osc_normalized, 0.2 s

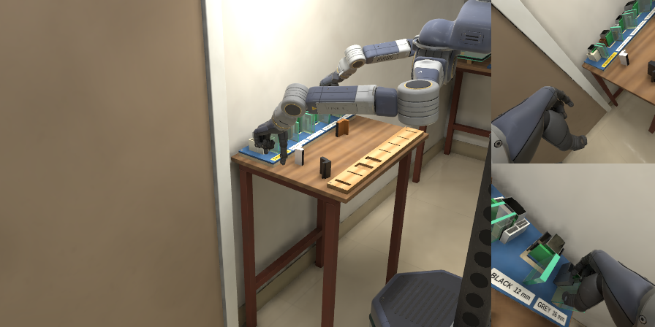R 612 -122 93, 0 -22 -98, 100 2 0, 23, tips 15 20 124, 15 72 125, 7 43 74, -10 41 65, -21 39 59. L 388 539 180, 0 0 -100, -96 26 0, 43, tips 15 -7 125, 15 -86 125, 6 -43 74, -10 -40 66, -21 -39 59. Base. Camera -464 1627 880, 59 -66 -46, -76 -65 -3

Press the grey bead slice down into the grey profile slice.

[0.000, 0.000, -0.075, 0.000, 0.000, 0.000, 0.51, 0.000, 0.000, 0.000, 0.005, 0.006, 0.002, 0.000, 0.000, 0.000, 0.000, 0.000, 0.000, 0.000, 0.000, 0.000, 0.002, 0.000, -0.001, 0.000, 0.000, 0.000, 0.09, 0.000, 0.000, 0.000, 0.000, 0.000, 0.000, 0.000, 0.000, 0.000, 0.000, 0.000, 0.000, 0.000, 0.000, 0.000, 0.000, 0.000, 0.000]
